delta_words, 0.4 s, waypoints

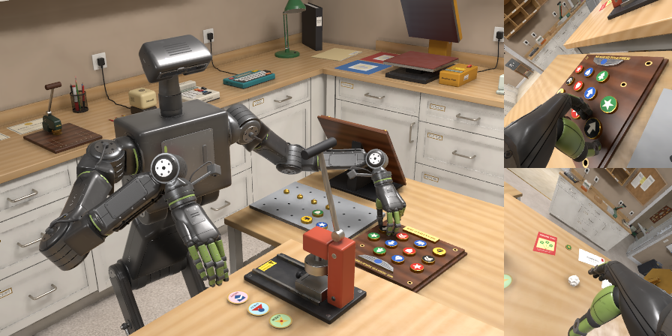R -122 708 1107, 0 100 0, 59 0 -80, 96, tips 15 -12 123, 21 106 124, 4 106 125, -13 107 122, -28 104 102. L 399 986 1733, -1 100 0, -32 0 95, 49, tips 15 -14 124, 24 -78 126, 6 -78 125, -10 -40 59, -21 -39 54. Base. Camera 1822, -2 40 92, 100 4 0

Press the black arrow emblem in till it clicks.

R right 0 tipaway 0t500500500 L up 10 away 1 close 2t500498500i500499500m500499500r500500504l500500504
